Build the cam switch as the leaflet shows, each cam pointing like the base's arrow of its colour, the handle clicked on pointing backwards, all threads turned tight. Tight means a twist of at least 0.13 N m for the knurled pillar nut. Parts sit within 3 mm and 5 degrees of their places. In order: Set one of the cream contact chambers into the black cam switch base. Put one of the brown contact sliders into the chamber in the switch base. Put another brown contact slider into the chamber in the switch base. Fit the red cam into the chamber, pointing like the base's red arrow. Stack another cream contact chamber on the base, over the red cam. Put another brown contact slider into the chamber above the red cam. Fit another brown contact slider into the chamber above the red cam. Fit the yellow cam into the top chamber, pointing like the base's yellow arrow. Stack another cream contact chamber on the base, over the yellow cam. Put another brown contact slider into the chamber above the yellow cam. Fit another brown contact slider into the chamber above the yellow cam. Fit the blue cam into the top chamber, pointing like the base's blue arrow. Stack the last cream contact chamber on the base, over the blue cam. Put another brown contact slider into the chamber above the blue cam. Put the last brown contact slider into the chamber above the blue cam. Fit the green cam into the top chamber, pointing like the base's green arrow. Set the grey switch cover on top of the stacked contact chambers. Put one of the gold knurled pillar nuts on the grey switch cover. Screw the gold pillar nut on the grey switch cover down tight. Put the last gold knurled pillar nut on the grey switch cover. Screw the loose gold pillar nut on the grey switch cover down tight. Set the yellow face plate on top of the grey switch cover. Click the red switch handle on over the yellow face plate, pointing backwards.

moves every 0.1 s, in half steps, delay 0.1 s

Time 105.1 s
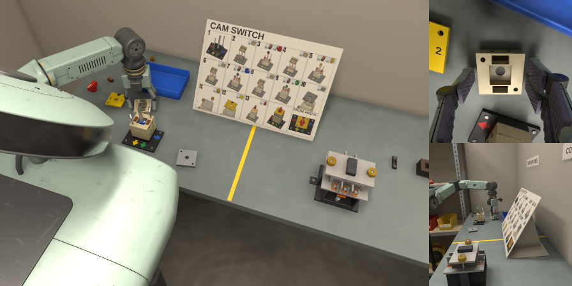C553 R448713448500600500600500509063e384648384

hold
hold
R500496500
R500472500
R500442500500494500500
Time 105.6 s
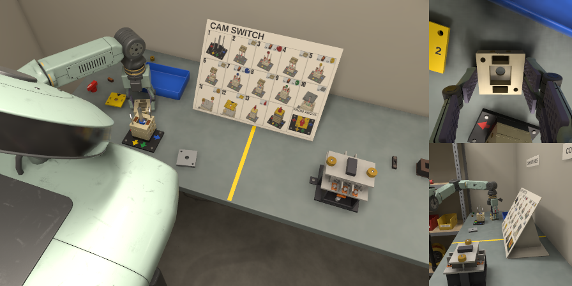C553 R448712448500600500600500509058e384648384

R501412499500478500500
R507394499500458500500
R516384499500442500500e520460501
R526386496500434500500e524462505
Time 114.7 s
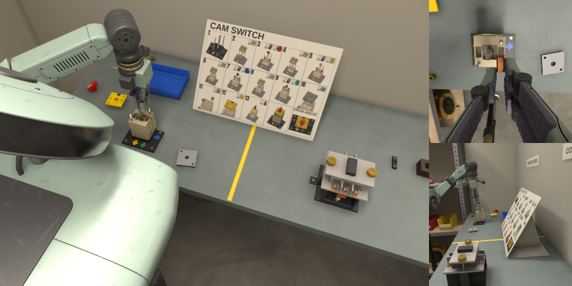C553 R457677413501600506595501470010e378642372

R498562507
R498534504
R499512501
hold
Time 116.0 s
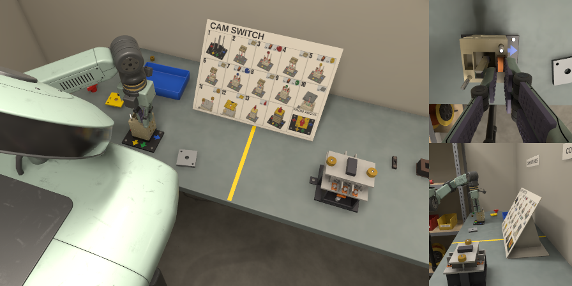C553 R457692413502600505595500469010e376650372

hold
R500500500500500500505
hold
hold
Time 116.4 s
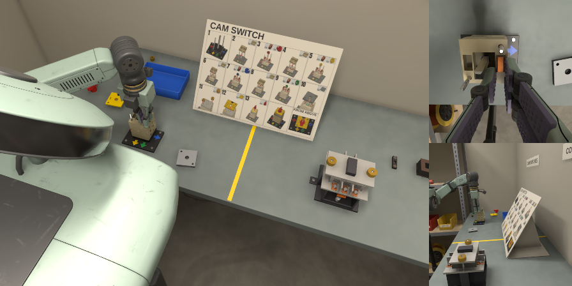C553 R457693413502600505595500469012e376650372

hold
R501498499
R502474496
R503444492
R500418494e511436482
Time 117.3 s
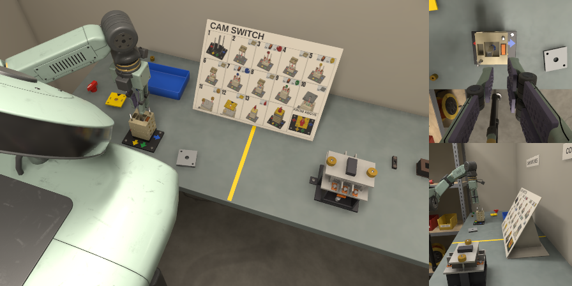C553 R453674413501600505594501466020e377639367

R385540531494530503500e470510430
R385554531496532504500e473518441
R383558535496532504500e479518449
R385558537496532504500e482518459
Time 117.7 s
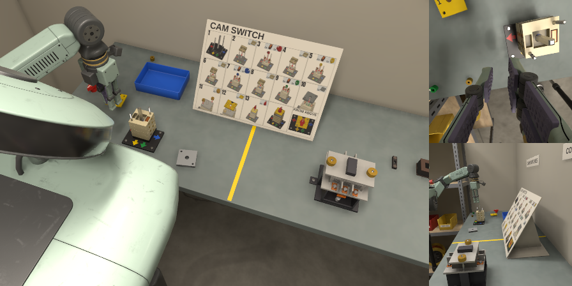C553 R431680419501600501585500448020e371642355

R385558537497532506500e490506468
R381560535497534506500e490516477
R384560532497534506500
R388564531498530504500
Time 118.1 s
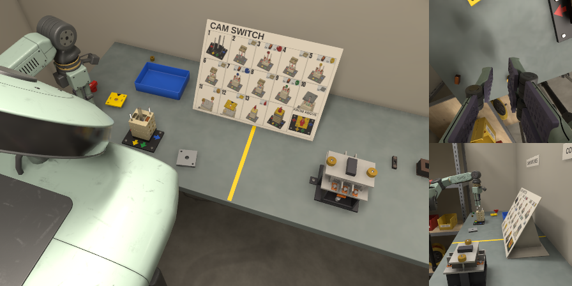C553 R407691427499600498572499430020e368645348

R397568529498524504500
R422566521500514503500
R453558513500508503500
R480538507
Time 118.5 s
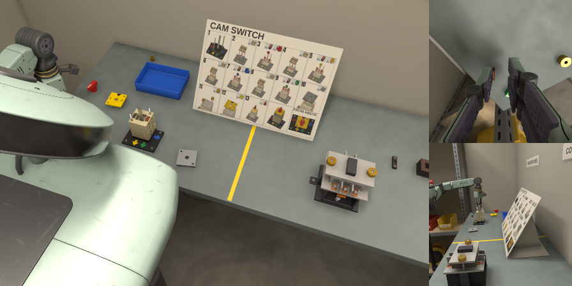C553 R387704432497600496559499419020e366654347

hold
hold
R500500500
hold
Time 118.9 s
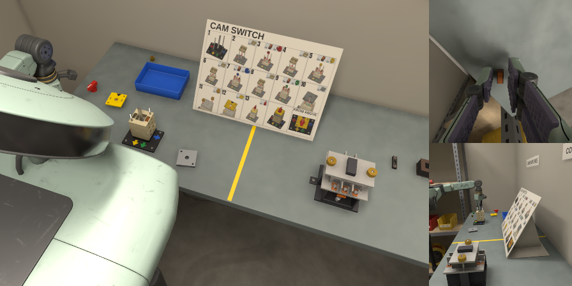C553 R384709433496600497557499418020e365656348

R500508500
R500518500
R500522500
R500518500
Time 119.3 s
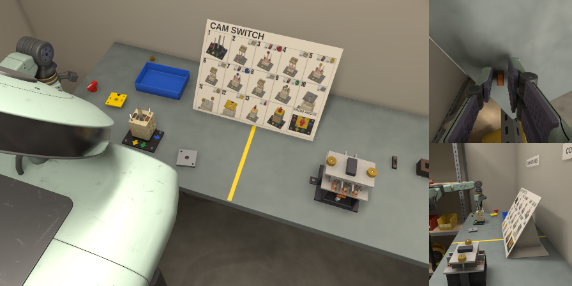C553 R384712433496600497557499418020e365657348

R500512500
R500508500
hold
hold
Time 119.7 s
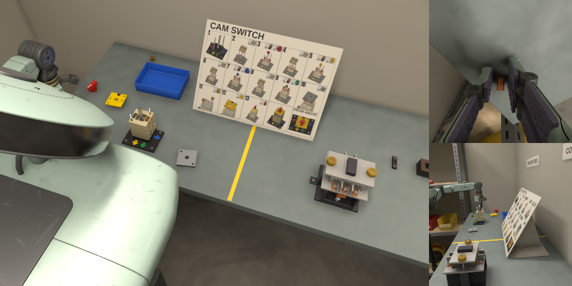C553 R384714433496600497558500418020e365658347

R500500500501500501489
hold
R500500500500500500500
hold
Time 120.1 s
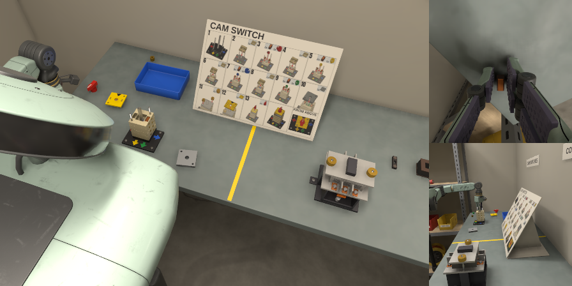C553 R384714433495600497558501418013e365658347

hold
hold
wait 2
R513470496500504500500
R527442491500514500500
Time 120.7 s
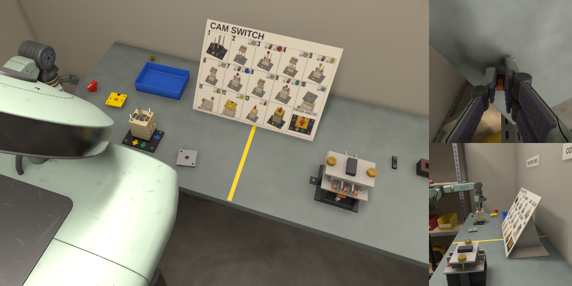C553 R384714433496600497557500418010e365658347

R552426486500544500500
R575428481500576500500e509454498
R586436479500598500500e511448498
R583444476500608500500
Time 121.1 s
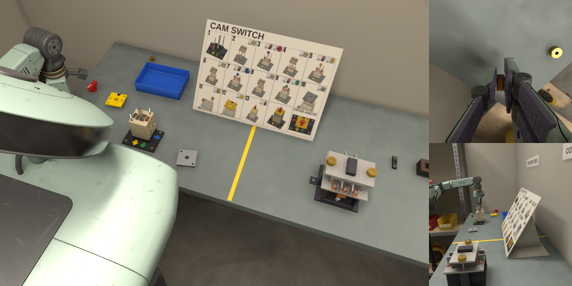C553 R396699430495600499523501403010e366651347

R579450477499610499500
R578450479499610499500e508480509
R578450479499606499500e512468511
R579448477500608500500e510480518
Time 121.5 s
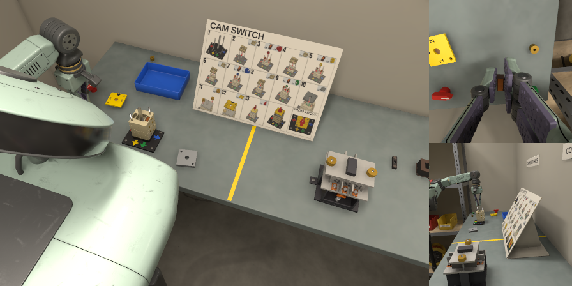C553 R412689425495600503449500414010e368646348

R578450479500608500500e508500533
R579452480497608500500e513482529
R582452480497610500500e517476533
R583454479499606499500e517492546
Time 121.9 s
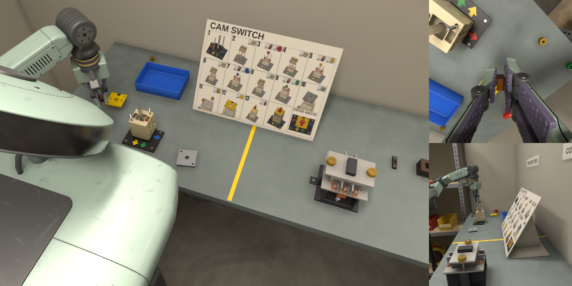C553 R428678421498600505403499474010e370642352

R585472477499586499500e517506555
R582496477500564500500e518506553
R555524486500534500500
R523544496
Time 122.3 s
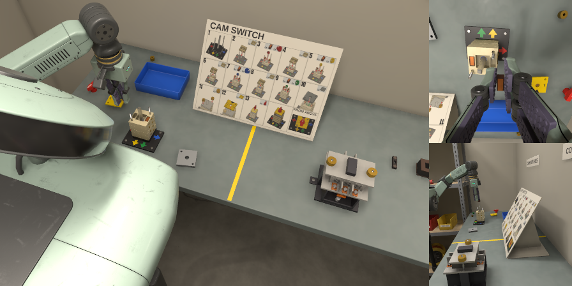C553 R445674416501600506405499530010e374641362

R504554502
R499554501
R500550503
R499546501
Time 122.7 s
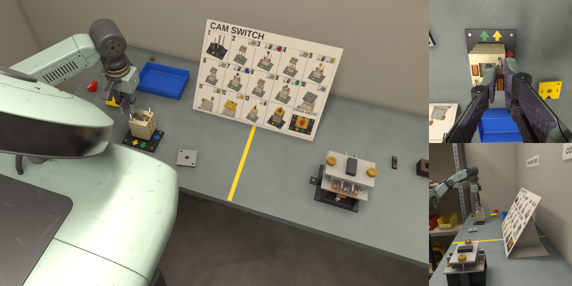C553 R447685416501600505405500531010e373646365

R501528501
hold
R500500500
hold
hold
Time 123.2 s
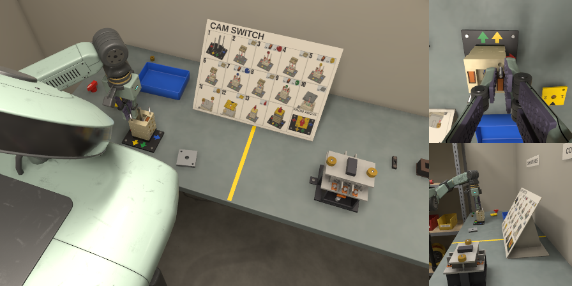C553 R447689416502600505405500531010e372649365

hold
R500502500
R500508500
R501512499
R501512499
R500512500500498500500
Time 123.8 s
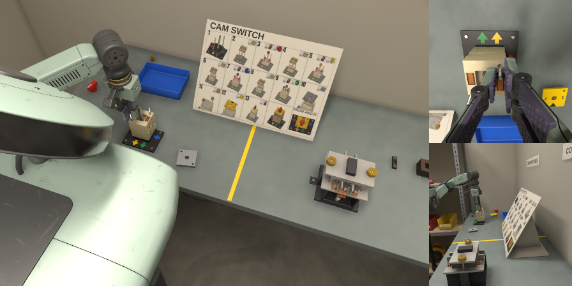C553 R447691416502600505405500531010e372650365

R500510500
R500506500
hold
hold
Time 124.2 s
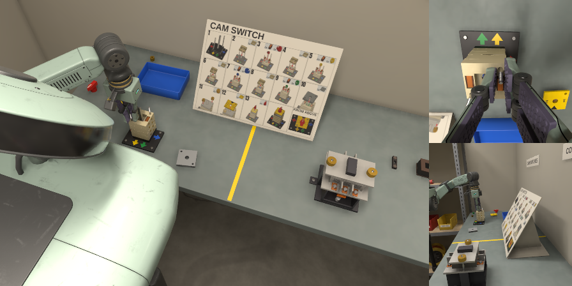C553 R447693416501600505405500530010e372651365

R500500500500500500505
hold
hold
hold
R500488500
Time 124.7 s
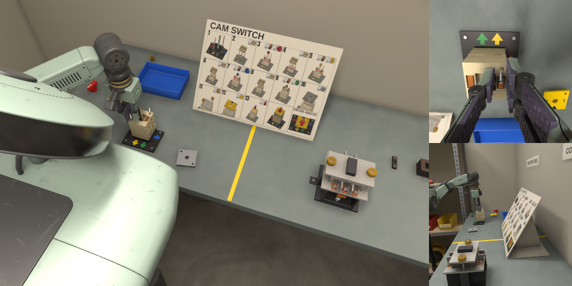C553 R447692416501600505405500530015e372650365

R499460499e504476496
R497430497e509462495
R494408497e512454495
R480408499500494500515e508458485
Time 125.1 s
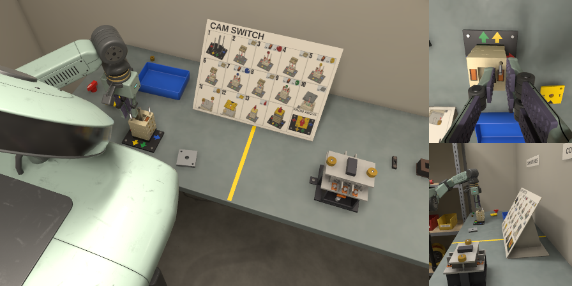C553 R446685416501600505405500530015e373646364

R446424500497482500500e496472466
R415462501497470500500e485476433
R397514502497462500500e478486412
R391554501499460501500e475510415
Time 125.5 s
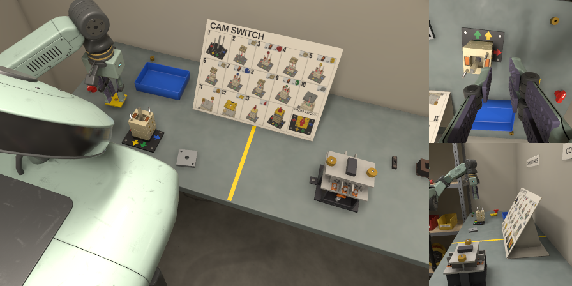C553 R437670416501600504402500519027e372640357

R389570503497458500500e474532426
R392570503497458500500
R391572504497456500500
R391572504499456501500
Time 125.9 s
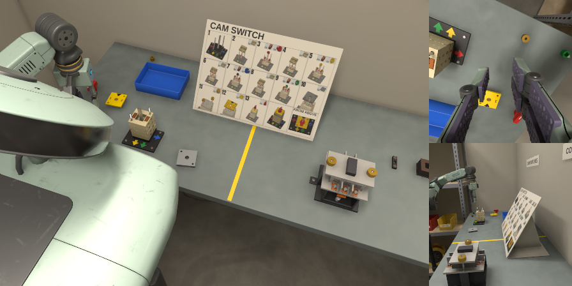C553 R415682416501600503400501490030e367644341

R392572503499458501500
R397570502499462501500
R399570502499466501500
R416564503499476501500
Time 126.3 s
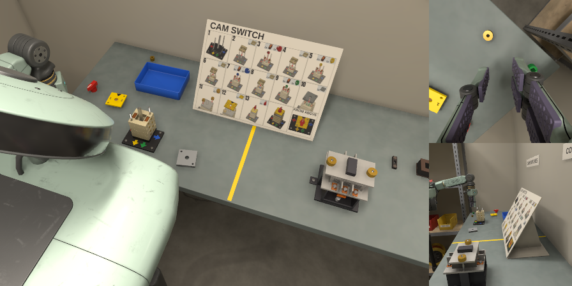C553 R392697417501600501408501461030e364653332

R438556502499488501500
R462542502
R482520500
R496506501501500501500
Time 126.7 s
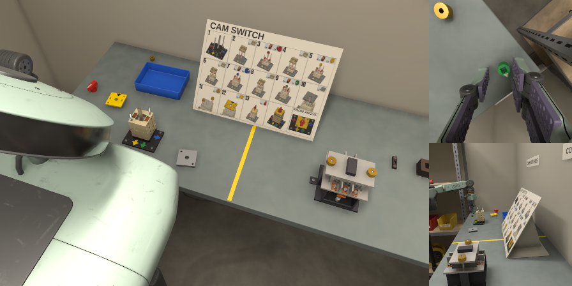C553 R379709417501600500413500451030e363659329

hold
hold
R501508499
R503516500
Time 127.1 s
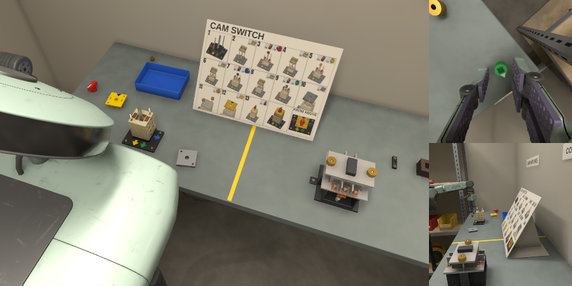C553 R378710417500600500413500451030e363659329

R501518501
R500514500
R500510500
R500506500500500500484
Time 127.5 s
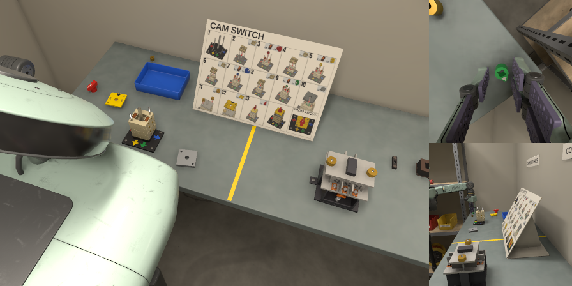C553 R378713418500600500413500451030e363661329

hold
hold
hold
R501496499
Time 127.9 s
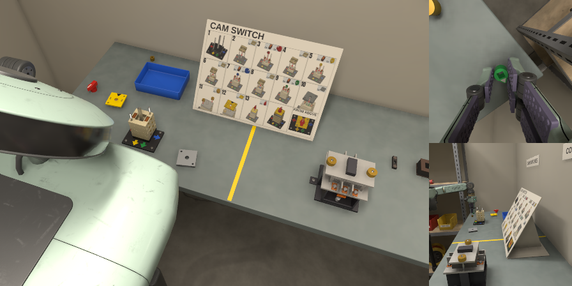C553 R378713418500600500413500451017e363661329

R511474501
R524450500500494500500
R552438501500478500500e506454513
R579436501500458500500e510442520
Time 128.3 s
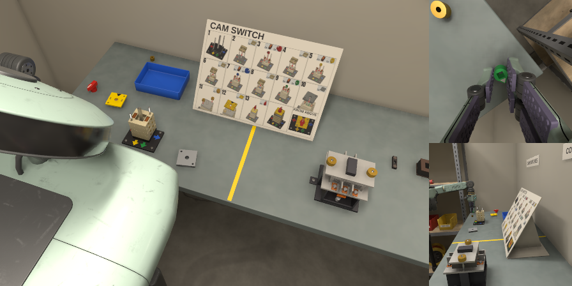C553 R381709417500600500413500450016e363659329

R599440502500434500500
R612440502500414500500
R616440503499404499500
R617440502500400497500e527434545
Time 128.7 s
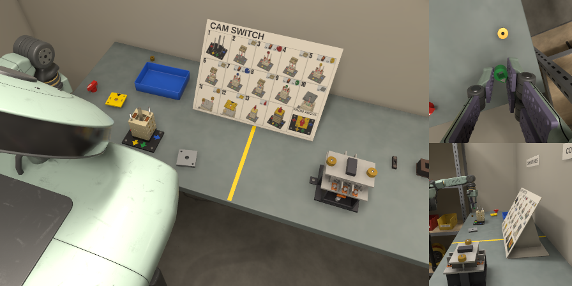C553 R399696418499600500442500419016e366646334

R617440502500400497500e523456555
R615444502500402497500e521472562
R617442505501400499500e523484579
R616444503500404500500e526496592
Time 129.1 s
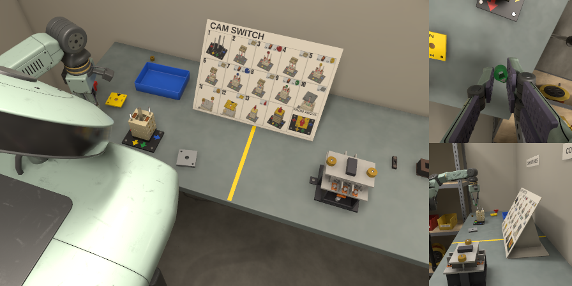C553 R423684418500600500508500400016e371635345

R619450503499414499500e533498599
R610466503500430497500e539490588
R582500501500456497500e528494558
R548528500500478500500
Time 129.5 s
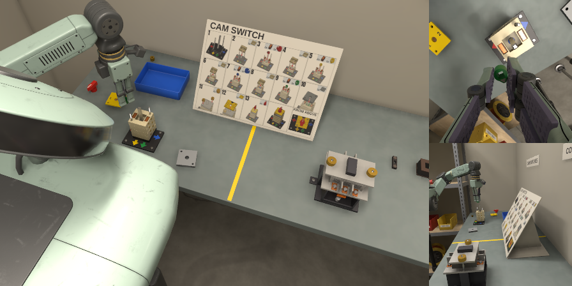C553 R447674419500600500563500422016e378633364

R518528500
R506512500
hold
hold
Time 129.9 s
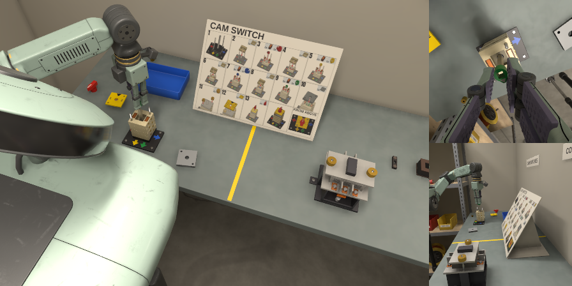C553 R453678418499600500570501429016e380632368

R497508503501498499500
R496516501501496499500
R497522500
R500524500
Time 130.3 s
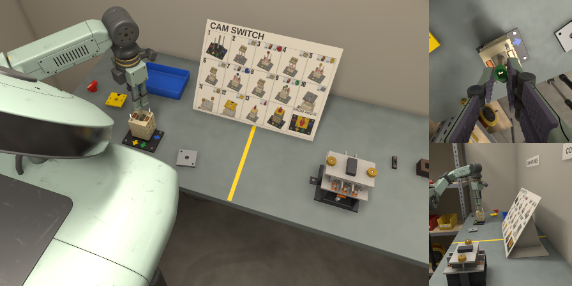C553 R453679419500600501571500430016e380633368

R500532500
R500540500
R499542501
R499540501
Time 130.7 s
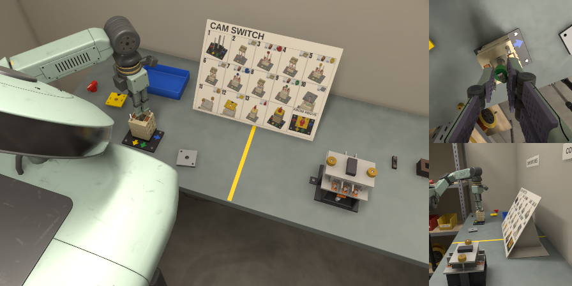C553 R453686419500600500571500430016e379636368

R500530500
R500520500
hold
hold
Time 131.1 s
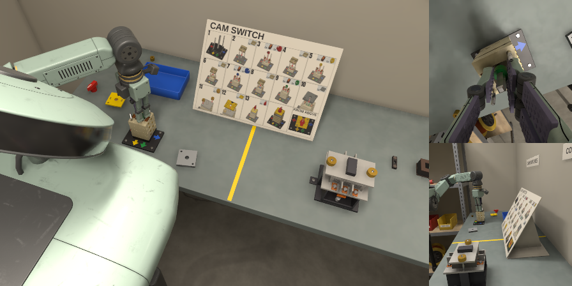C553 R453692419500600501571500430016e378638369

hold
R499500501500500500506
hold
hold
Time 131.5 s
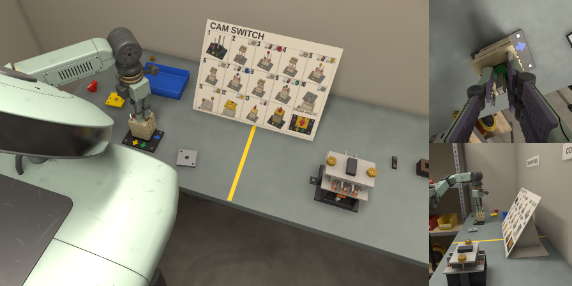C553 R453692419500600501571500430018e378639369

hold
R501484499
R501458499
R501430499
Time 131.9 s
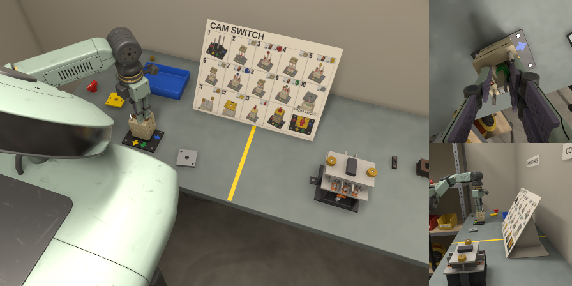C553 R453691419500600500571500430023e378638369

R501414499500502500500
R518414490499512501540e516482515
R542426472499526501540
R567462458500540500540
